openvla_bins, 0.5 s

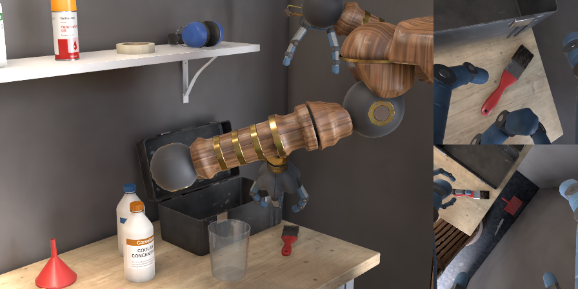R 313 -273 2012, -14 95 28, 81 -5 58, 195, tips 0 -110 179, 109 0 179, 0 109 179, -109 0 179. L 193 187 1880, 10 69 71, 23 -71 66, 69, tips 0 115 178, 47 0 179, 0 26 114, -47 0 179. Camera 1708, -1 -97 -26

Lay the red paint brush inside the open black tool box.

128 128 128 128 128 128 255 128 128 128 128 128 128 128 128 128 128 128 128 154 161 154 135 118 114 90 128 128 128 128 128 128 128 128 128 128 128 128
